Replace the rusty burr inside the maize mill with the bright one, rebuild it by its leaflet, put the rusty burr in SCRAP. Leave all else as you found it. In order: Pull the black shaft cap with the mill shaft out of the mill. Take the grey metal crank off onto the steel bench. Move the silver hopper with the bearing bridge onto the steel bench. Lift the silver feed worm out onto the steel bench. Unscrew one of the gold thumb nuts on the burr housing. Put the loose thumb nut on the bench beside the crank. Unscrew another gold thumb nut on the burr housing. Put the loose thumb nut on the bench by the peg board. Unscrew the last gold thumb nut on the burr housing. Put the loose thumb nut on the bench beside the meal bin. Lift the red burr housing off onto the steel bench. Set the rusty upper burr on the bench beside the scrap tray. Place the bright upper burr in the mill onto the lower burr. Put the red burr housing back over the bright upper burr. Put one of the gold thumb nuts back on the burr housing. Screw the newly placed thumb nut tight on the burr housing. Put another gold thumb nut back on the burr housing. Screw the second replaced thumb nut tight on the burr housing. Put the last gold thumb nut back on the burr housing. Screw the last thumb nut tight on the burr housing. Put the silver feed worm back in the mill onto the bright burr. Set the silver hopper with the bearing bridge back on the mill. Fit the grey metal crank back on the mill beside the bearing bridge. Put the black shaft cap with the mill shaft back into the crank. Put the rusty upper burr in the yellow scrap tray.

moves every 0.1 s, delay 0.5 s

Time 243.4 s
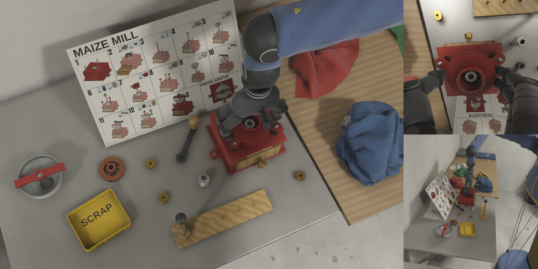C567 R528772377500600500404500472102t500436677i515561678m485561678e625640386

hold
R500496499t500501500i500499500m500499500
R499485499t500509500i500491500m500491500
R500473498t500512500i500488500m500488500
R503465496500500500500i500488500m500488500
R507463493500497500500t500506500i500488500m500488500e516481492
R517471486500483500500t500504500i500488500m500488500e522485490
R527482478500467500500t500504500i500488500m500488500e529492488
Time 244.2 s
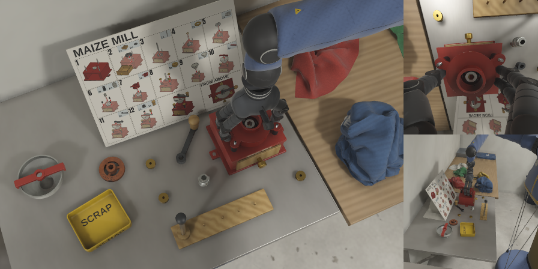C567 R528772377500600500404500472108t500434677i515565678m485564678e625640386

R537492472500457499500t500507500i500488500m500488500e537500487
R542497468500453499500t500511500i500488500m500488500e541503484
R544499467500453499500t500512500i500488500m500488500e543507482
R543500467500454499500t500512500i500488500m500489500e543509481
R536506472500459499500t500512500i500495500m500495500e538511483
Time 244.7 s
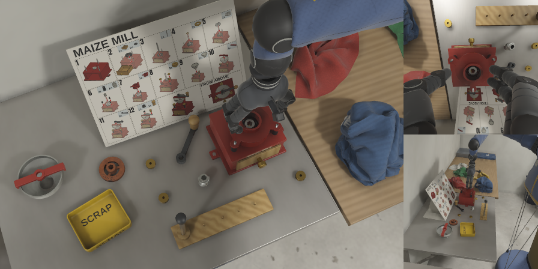C567 R533756373499600500410499457077t500447677i515546678m485546678e636632381

R527515478500467499500t500512500i500496500m500496500e526515488
R516525487499481499500t500503499i500497499m500497499e514518495
R507533493t500509497i500490497m500490497e505520501
R502539497t500503499i500498499m500498499e499522504
R500538498t500512497i500493498m500494498e495522505
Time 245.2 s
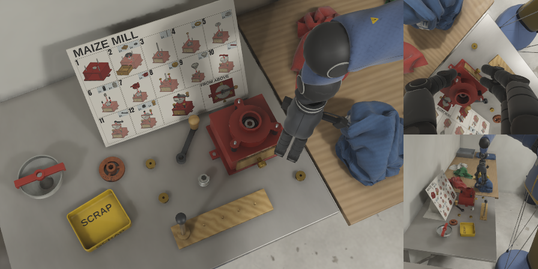C567 R556755357499600501472500404045t500462677i515529678m485529678e656635372

R500534499t500499502i500504502m500504502e499524503
R500527498t500503500i500498500m500498500e506528499
R501516498t500495502i500505502m500504502
hold
Rt500497501
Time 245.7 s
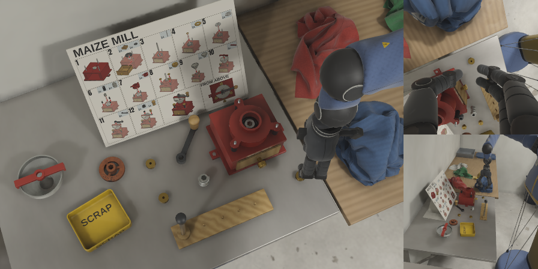C567 R562770353501600499496499400027t500473675i515522676m485522676e657642373

hold
hold
R499499499
hold
hold
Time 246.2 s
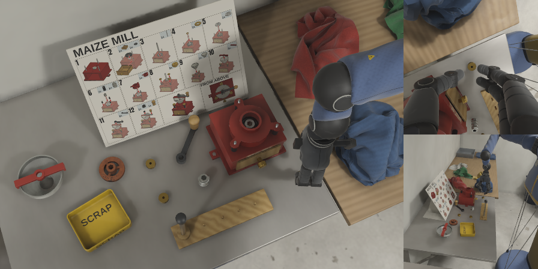C567 R562782353500600499495499400028t500474676i515524678m485524678e656651374

hold
R500508498
R501518498
R501523498
R500521498e503518499
R500519498e506521497
R500517498e506519497
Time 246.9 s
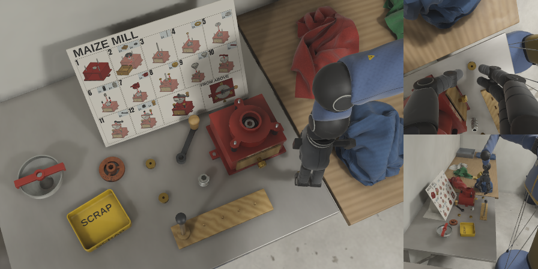C567 R562782353500600500495500400031t500472676i515526678m485525678e656652374

R500510499
hold
hold
Rt500504500i500495500m500496500
Rt500505500m500495500
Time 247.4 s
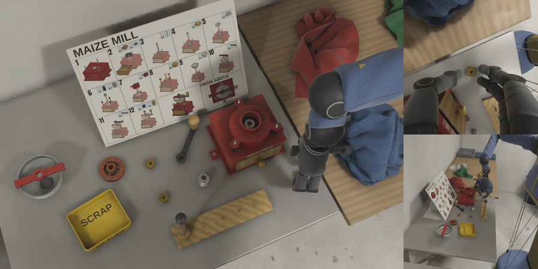C567 R562793352501600499495499400031t500472676i515526678m485525678e655659375

Ri500494500m500495500
Rt500505500i500494500m500495500
Rt500505500m500495500
Rt500501500i500499500m500499500
Rt500505498i500496498m500496498
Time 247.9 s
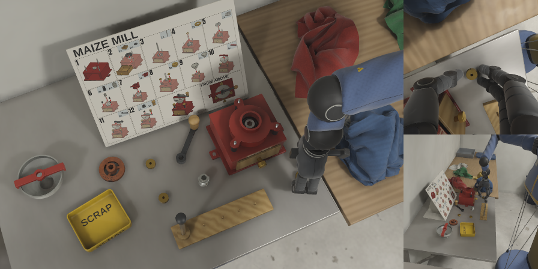C567 R562796352500600500495500400030t500473676i515525678m485525678e655662375

Rt500509496i500492497m500492497
Rt500513495i500490496m500490496
hold
Ri500490497m500491497
hold
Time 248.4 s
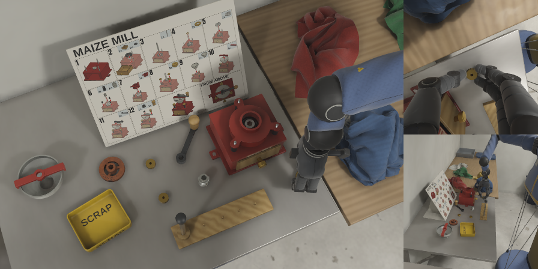C567 R562795352500600500495500400017t500479677i515518679m485519679e655662374

hold
R499486499i500490496
R499473499
R500465498
R500463498
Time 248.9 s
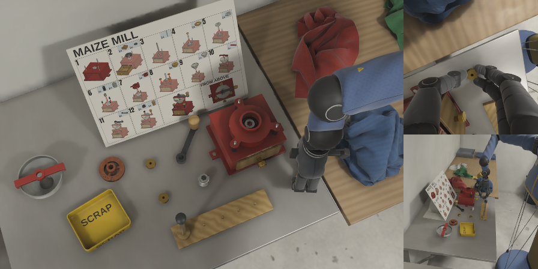C567 R562796352500600500495500400014t500481676i515517678m485517677e655662374

R499462499e508482495
R499462500e507481495
R498462500e507481495
R498464500500498500500
R495468503500486500500
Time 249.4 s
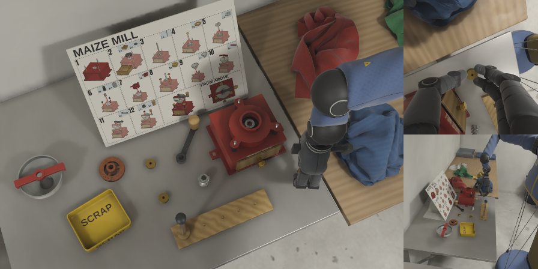C567 R562787352500600500495500400013t500481676i515517678m485517677e658658373

R493475507500473499500
R491482509500462499500
R490487509500455500500e497492501
R490490510501452500500e496492502
R490490511501452500500e496494502
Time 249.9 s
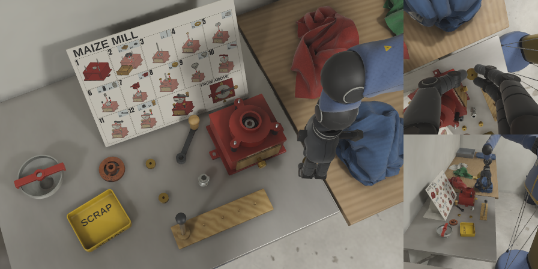C567 R562768353500600500496500400013t500481676i515517678m485517677e662649371

R490490511501452500500e496495502
R490491511500452500500e496496502
R489490511500452500500e494495503
R489494511501452500500e494497503
R489496511501452501500e495498502
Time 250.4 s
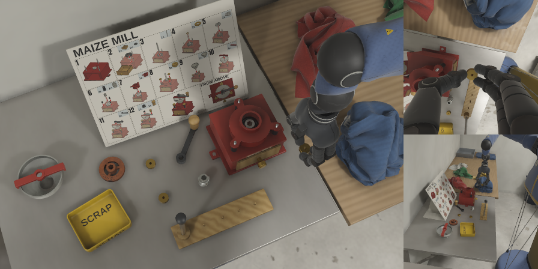C567 R558759358500600500560500420013t500481676i515517678m485517677e659644372

R490497511501452501500e495499501
R490497511501451500500e494498503
R490498511501451500500e493500503
R489498511500452500500e494498503
R490499510500454500500e495497502
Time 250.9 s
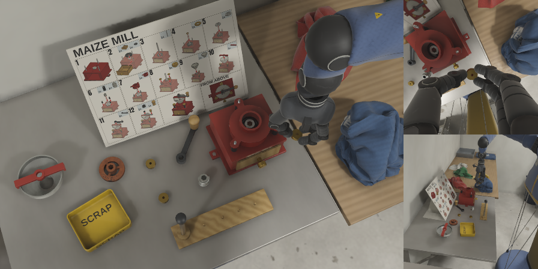C567 R552755365500600501600500504013t500481676i515517678m485517677e653640375

R490502509501456501500e494500502
R492507508501464501500
R496515504501480500500
R499519500
R499512499
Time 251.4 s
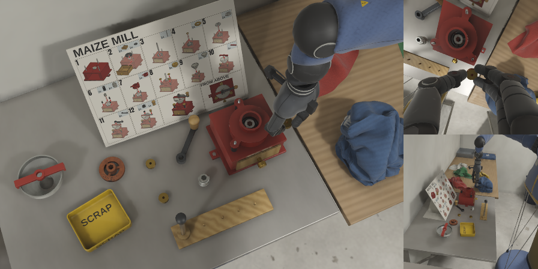C567 R547755371500600500567500574013t500481676i515517678m485517677e649638376

hold
hold
R500498498500500500500
R500498498
hold
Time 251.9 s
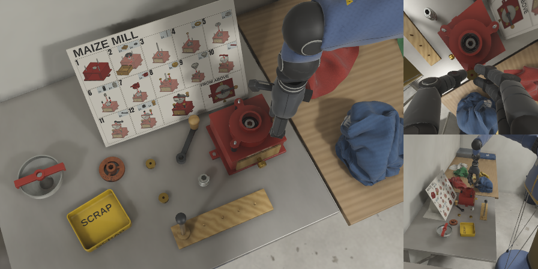C567 R544762375500600501523499597013t500481676i515517678m485517677e645641379

hold
hold
hold
hold
R500501499
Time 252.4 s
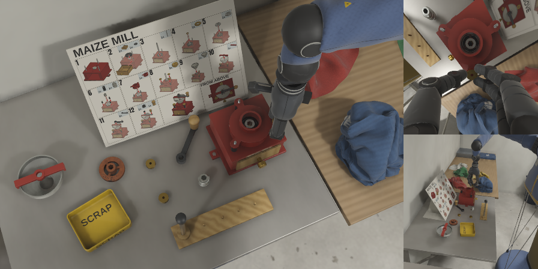C567 R544762375499600501523499597013t500481676i515517678m485517677e645641379

R500503499
R500503498
R500502498
R500503498
R499503499
R499503499
R499502499
R500501498
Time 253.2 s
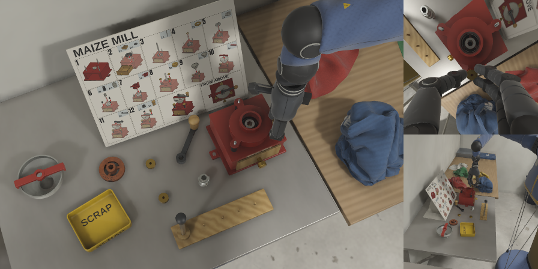C567 R544763375500600501523499597013t500481676i515517678m485517677e645642379

hold
R499499499
hold
R499499499500506500500
R499499499500524500500e502501499
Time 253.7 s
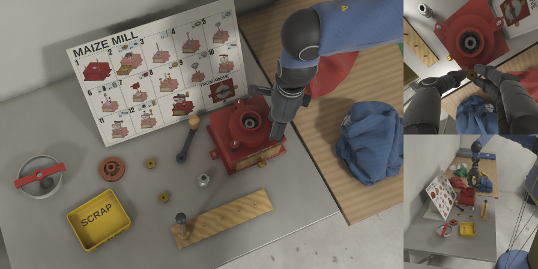C567 R544765375500600501523499597013t500481676i515516677m485517677e645643379

R498499499499541500500
R498499499499549500500
R498499500500550500500e502504500
R498499500500550500500
R498499500500549500500
R499499500500550500500e503504499
R499499500500550500500
